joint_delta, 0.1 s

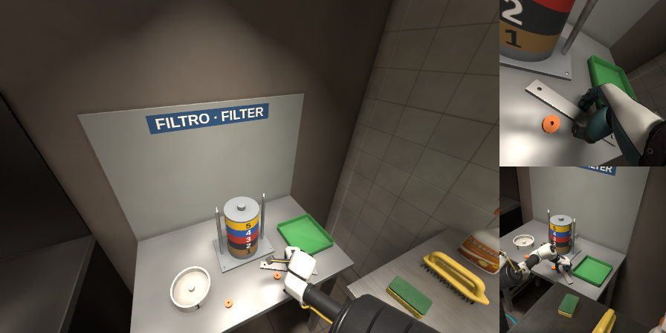R joints -22 34 96 -3 -52 65, 314 -478 15, 0 0 -100, 71 -71 0, 40, tips 15 19 124, 23 74 125, 7 74 125, -10 40 65, -22 40 59. Torso joints 444. Base. Camera 59 -62 790, 66 -54 -52, -63 -78 0

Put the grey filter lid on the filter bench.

R490514522508486509506t500497500i500503500m500503500r500501500l501499501 B500500500
